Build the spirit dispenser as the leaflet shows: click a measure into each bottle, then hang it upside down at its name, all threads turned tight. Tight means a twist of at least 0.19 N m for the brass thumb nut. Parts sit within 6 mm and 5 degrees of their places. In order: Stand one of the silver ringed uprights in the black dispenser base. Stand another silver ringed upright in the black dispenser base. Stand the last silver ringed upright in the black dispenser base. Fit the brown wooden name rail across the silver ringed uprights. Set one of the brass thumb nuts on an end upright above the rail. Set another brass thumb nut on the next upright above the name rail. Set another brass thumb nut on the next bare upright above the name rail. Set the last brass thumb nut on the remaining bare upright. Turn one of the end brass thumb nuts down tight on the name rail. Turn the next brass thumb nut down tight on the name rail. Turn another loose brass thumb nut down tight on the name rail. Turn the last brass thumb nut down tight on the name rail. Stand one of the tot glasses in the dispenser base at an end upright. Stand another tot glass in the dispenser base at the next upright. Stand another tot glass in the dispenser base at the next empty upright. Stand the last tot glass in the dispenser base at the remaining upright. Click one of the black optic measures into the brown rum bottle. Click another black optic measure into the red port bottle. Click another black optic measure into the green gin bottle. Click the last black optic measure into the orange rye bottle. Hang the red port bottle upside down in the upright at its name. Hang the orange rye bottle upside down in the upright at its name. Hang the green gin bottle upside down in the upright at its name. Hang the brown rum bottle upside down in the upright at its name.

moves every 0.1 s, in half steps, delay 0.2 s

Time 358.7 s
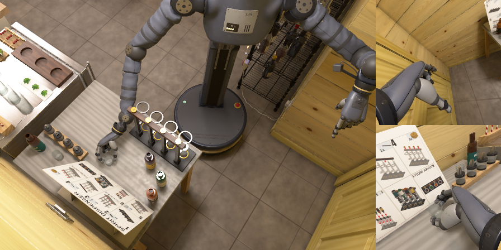C565 R422855370507558419400500491036t515520624i524572625m506571625r490541557l478541552e458782474 L644740366500600500533500594072t515512623i515394624m506456574r490460566l479461560e690743436

R493466519502500499500
R487458539r500501499
R481460567501500497500
R477466586502498496500
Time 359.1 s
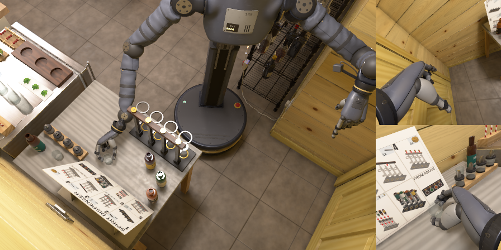C565 R421850372507559419400500491036t514520624i524572625m506571625r490542557l478542551e454780478 L644740366500600500533500594072t515512623i515394624m506456574r490460566l479461560e690743436

R479472597502498496500
R486478601502500496500e458430567
R497482604502500496500
R508484602502500496500
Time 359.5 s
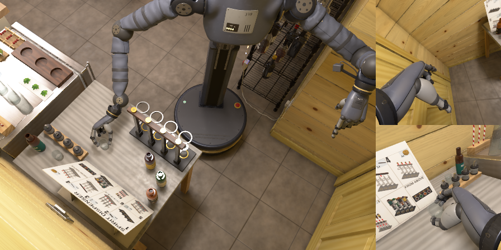C565 R417843390509560421400503491036t514520624i524572625m506571625r490542556l478542551e443768494 L643740366500600500533500594072t515512623i515394624m506456574r490460566l479461560e690743436

R526490597502502496500
R542494592502504499500
R557500582500506500500
R573504570500510500500
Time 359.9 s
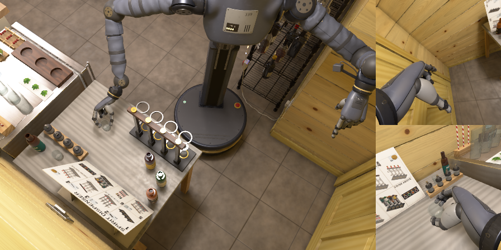C565 R419840412510562422401506492036t514520624i524572625m506571625r490542556l478542551e437752505 L643740366500600500533500594072t515512623i515394624m506456574r490460566l479461560e690743436

R588506556500512500500
R596510543500512500500
R601512528498514501500
R605512516497516502500
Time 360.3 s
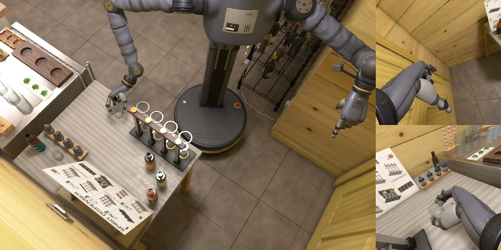C565 R435840428505562422400506499036t514520624i524572625m506571625r490542556l478542551e438750513 L644740366500600500533500594072t515512623i515394624m506456574r490460566l479461560e690743436

R608512505498516504500
R608514495498514504500
R606516484498514504500e584590498
R602516473498516504500e591588482
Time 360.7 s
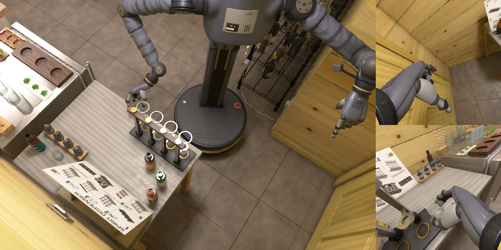C565 R457843433494561421401504511036t514520624i524572625m506571625r490542556l478542551e451767520 L643740366500600500533500594072t515512623i515394624m506456574r490460566l479461560e690743436

R589514457497516502500e591580468
R572514445495512503500t503520496m500491498r499501500
R542512435492508505500
R514510432487506506500
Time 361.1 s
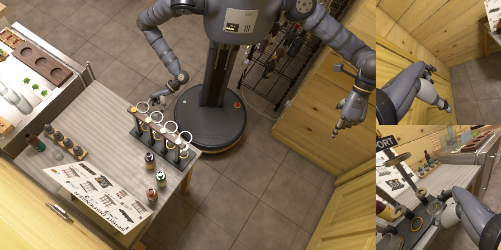C565 R479846427483559421403502523036t514520624i524571625m506571625r490542556l478542551e471787517 L644740366500600500533500594072t515512623i515394624m506456574r490460566l479461560e690743436

R492508436483502504500
R484506446483500504500
R487504461486500504500
R493502474489500502500
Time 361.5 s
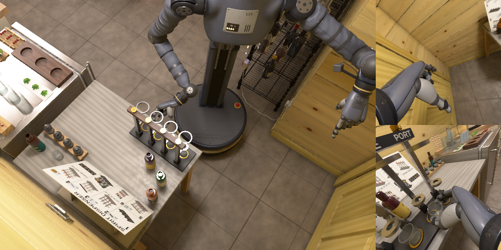C565 R484848412476551417404500527036t515520624i524572625m507571625r489543556l478542551e481795506 L644740366500600500533500594072t515512623i515394624m506456574r490460566l479461560e690743437

R497500488
Re493500493
hold
hold
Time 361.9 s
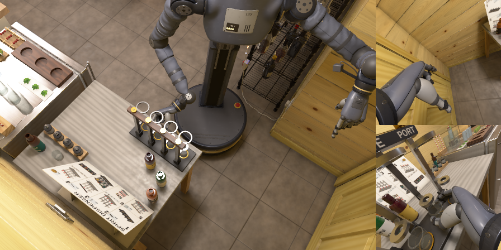C565 R482848405476544413404500527036t515520624i524572625m507571625r489543556l478542551e483797502 L644740366500600500533500594072t515512623i515394624m506456574r490460566l479461560e690743437

hold
hold
R500504500501500502500
R498510501504500502500
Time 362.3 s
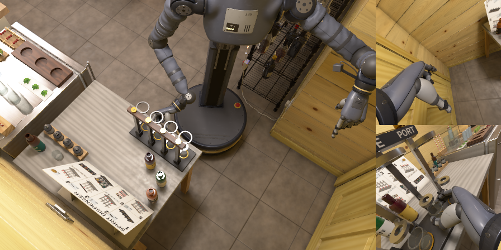C565 R482848405476544413404500527036t515520624i524572625m507571625r489543556l478542551e482797501 L644740366500600500533500594072t515512623i515394624m506456574r490460566l479461560e690743437

R498510501
R499506503
R500502504502500499500
R502502506504500500500
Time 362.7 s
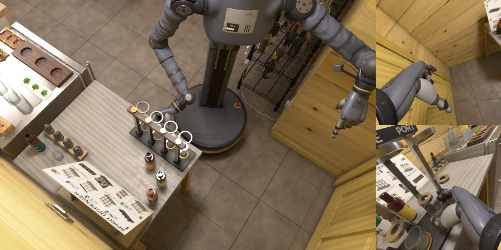C565 R481850406475545414404499527036t515520624i524572625m507571625r489543556l478542551e482797501 L644740366500600500533500594072t515512623i515394624m506456574r490460566l479461560e690743437

R500500500512500497500
R498498494520500494500
R496500490520500494500
R497502492516500495500
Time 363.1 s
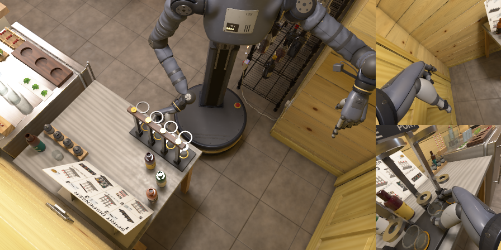C565 R481851406476551417404499527036t515520624i524572625m507571625r489543556l478542551e482797501 L644740366500600500533500594072t515512623i515394624m506456574r490460566l479461560e690743436

R500500496508500497500
hold
hold
hold
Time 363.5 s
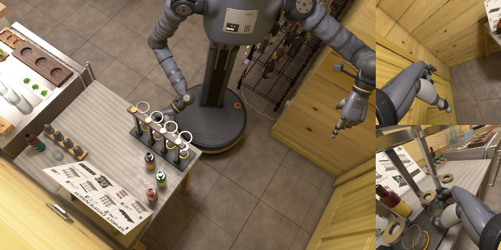C565 R481851405478559423404499527036t515520624i524572625m507571625r489543556l478542551e482797500 L644740366500600500533500594072t515512623i515394624m506456574r490460566l479461560e690743437

Rt501520495
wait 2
Rt501510498i499495499m500496499
Rt501500500i500499500m500499500
Rt500499500i500502500m500501500
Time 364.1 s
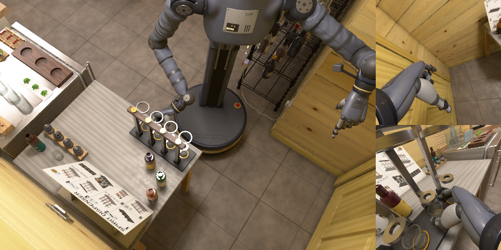C565 R481851405478559423404499527037t515519624i524572625m507572625r489543556l478542551e482797500 L644740366500600500533500594072t515512623i515394624m506456574r490460566l479461560e690743437

Rt500498500i500503500m500503500
Rt500497500i500504500m500504500
Rt500493500i500508500m500509500r500499502l500499501
Rm500508500r500500504l501498505
Rt500496500r500499505l500499503
Ri500502500r500499503l501498505
